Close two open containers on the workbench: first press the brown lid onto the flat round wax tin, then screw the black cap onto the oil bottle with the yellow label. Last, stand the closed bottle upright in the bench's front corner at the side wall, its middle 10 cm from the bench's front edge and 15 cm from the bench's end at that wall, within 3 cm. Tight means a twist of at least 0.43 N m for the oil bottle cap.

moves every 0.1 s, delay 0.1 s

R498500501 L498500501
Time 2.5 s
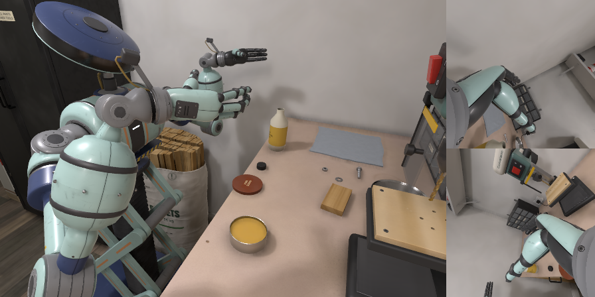C529 R498538387536491593591525467096t515488623i521606624m504606625r487607622e427607324 L531547531560484422421500439096t515512623i521394624m504394625r487393622e483636556

R498497501 L498497501
R498492501e503496503 L498492501e500495498
R499485501e503489503 L498485501e500488497
R498478501e503482503 L498478501e500481498
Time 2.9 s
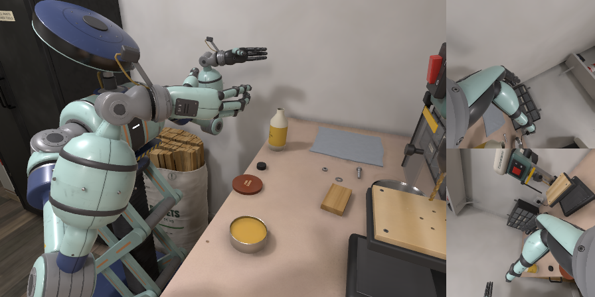C529 R498535387536491593591525468096t515488623i521606624m504606625r487607622e428604324 L531544531560484422421499439096t515512623i521394624m504394625r487393622e483633556

R498473501e505479503 L498474501e501477501
R498473501e505479503 L498474502e501476501
R499475501e505480503 L499475502e501477500
R499477501e503482503 L499477501e500480499
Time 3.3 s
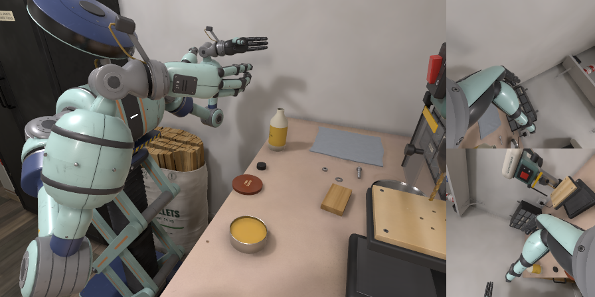C529 R498524387536491593591525468096t515488623i521606624m504606625r487607622e428593324 L531533532560484422420499439096t515512623i521394624m504394625r487393622e483622557

R498478500e503482503 L498478501e500481498
R498478500e503483503 L498479501e500482497
R498478501e503482503 L498478501e500481498
R498478501e503483503 L498478501e500481498
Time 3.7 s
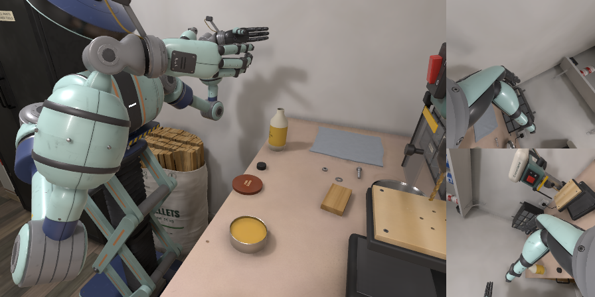C529 R498514387536491593591525468096t515488623i521606624m504606625r487607622e428584324 L531523531560484422421499439096t515512623i521394624m504394625r487393622e483613557

R498478501e503483503 L498478501e500481498
R498479501e503483503 L498479501e500482497
R498480501e503484503 L498480501e499483496
R498484501e501488503 L498485502e498488493
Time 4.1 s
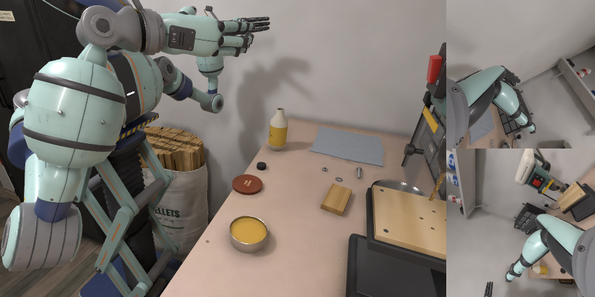C529 R498507387536491593591525467096t515488623i521606624m504606625r487607622e428575324 L531515531560484422421499439096t515512623i521394624m504394625r487393622e483605557

R498490501e501494503 L498490502e498493494
hold
hold
hold
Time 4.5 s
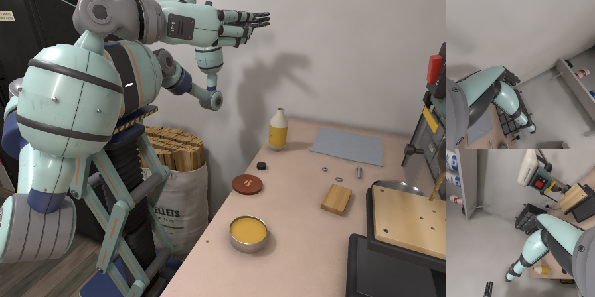C529 R498505387536491593591525467096t515488623i521606624m504606625r487607622e427573324 L531513532560484422421499439096t515512623i521394624m504394625r487393622e482603556

hold
L498498501
hold
Ri501500500r500492501
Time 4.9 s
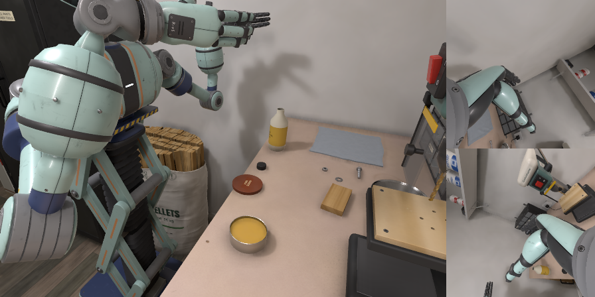C529 R498505387536491593591525468096t515488623i521606624m504606625r487607622e427573324 L531513531560484422421499439096t515512623i521394624m504394625r487393622e482603556

Ri502500500m501500500r500462496 L498499501
Rm502500500r502437471
Ri502500500m502500500r502446450
Rr503472453
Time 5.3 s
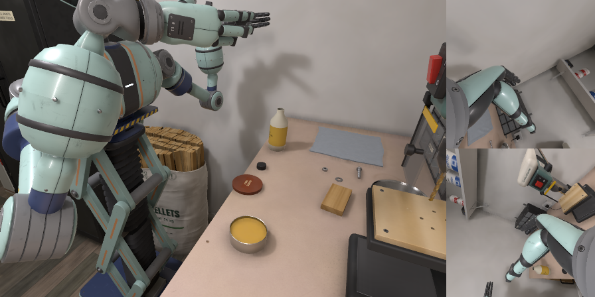C529 R498505387536491593591525468096t515488623i523605624m506606625r489541584e427573324 L531513531560484422421499439096t515512623i521394624m504394625r487393622e482603556

Rr501495472
Rr500500491
Rr500500496
Rt500495498i498508497m498507499r500500498
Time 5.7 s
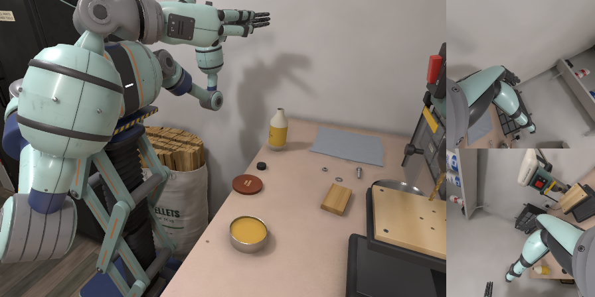C529 R498504387536491593591525468096t515488623i524605624m506606625r490540568e427573324 L531513531560484422421499439096t515512623i521394624m504394625r487393622e482603556

hold
hold
hold
hold
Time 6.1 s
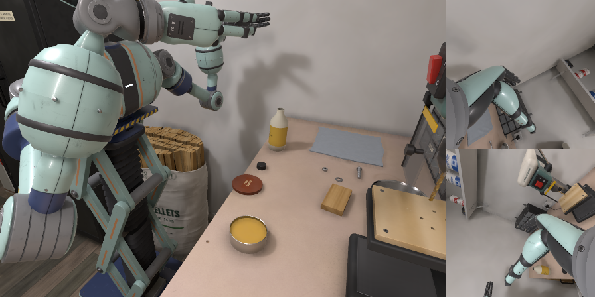C529 R498504387536491593591525468096t515483621i522613621m504613624r490540566e427573324 L531513531560484422421499439096t515512623i521394624m504394625r487393622e482603556

hold
hold
hold
hold
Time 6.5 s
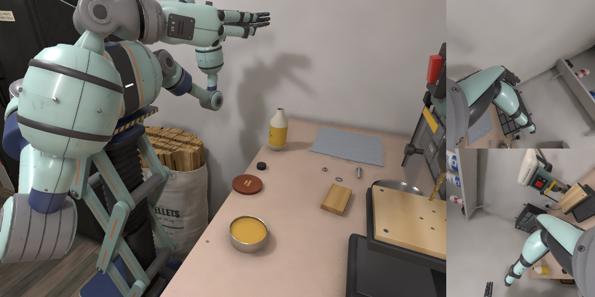C529 R498504387536491593591525468096t515483621i522613621m504613624r490540566e427573324 L531513531560484422421499439096t515512623i521394624m504394625r487393622e482603556

hold
hold
hold
R497498501
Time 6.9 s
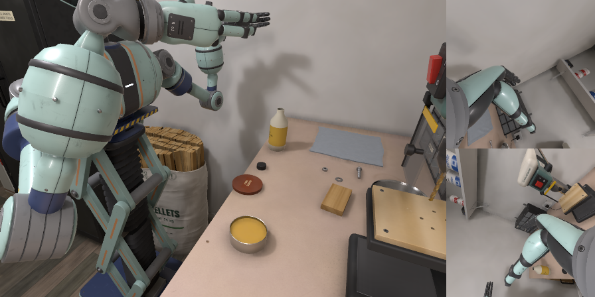C529 R498504387536491593591525468096t515483621i522613621m504613624r490540566e427573324 L531513531560484422421499439096t515512623i521394624m504394625r487393622e482603556

R497497501
hold
hold
R498499501
